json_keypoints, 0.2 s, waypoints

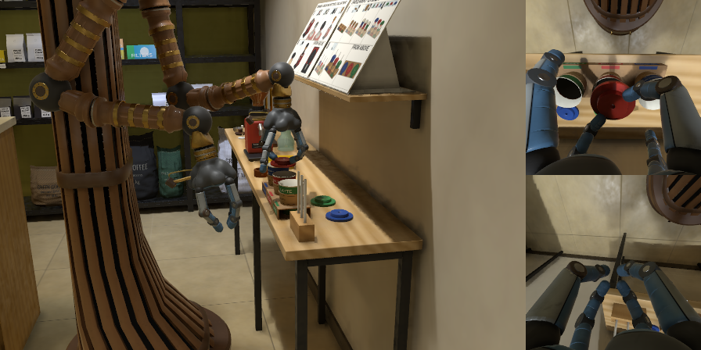R 258 -400 69, 20 -19 -96, 71 71 1, 25, tips 0 -22 179, 23 0 179, 0 23 179, -23 0 179. L 491 -68 147, 1 0 -100, -71 71 -1, 49, tips 0 35 165, 117 0 176, -1 -34 164, -116 0 177. Base. Camera 149 -1730 578, 16 95 -27, 99 -17 -2
{"right": {"points": [233.3, -378.1, 184.1, 241.7, -416.5, 68.4, 273.8, -384.3, 69.0], "thumb": [0.0, -22.4, 179.0], "index": [22.7, -0.2, 179.0], "middle": [-0.1, 22.6, 178.7], "ring": [-22.9, 0.2, 178.9]}, "left": {"points": [489.1, -68.1, 266.9, 466.3, -43.8, 146.6, 515.3, -92.7, 147.3], "thumb": [0.0, 34.7, 165.1], "index": [116.6, 0.0, 176.4], "middle": [-0.6, -34.2, 163.7], "ring": [-116.4, 0.2, 176.6]}, "base": [0.0, 0.0, 0.000]}

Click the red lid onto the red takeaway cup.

{"right": {"points": [233.0, -377.8, 184.2, 241.3, -416.4, 68.6, 273.6, -384.1, 69.1], "thumb": [0.0, -22.4, 178.9], "index": [23.7, -0.2, 179.0], "middle": [-0.1, 23.5, 179.0], "ring": [-22.8, 0.2, 179.0]}, "left": {"points": [490.1, -76.2, 264.2, 471.1, -57.2, 144.2, 509.4, -95.5, 144.3], "thumb": [0.0, 28.1, 161.9], "index": [116.3, 0.0, 176.6], "middle": [-0.6, -25.1, 158.7], "ring": [-117.0, 0.2, 176.7]}}
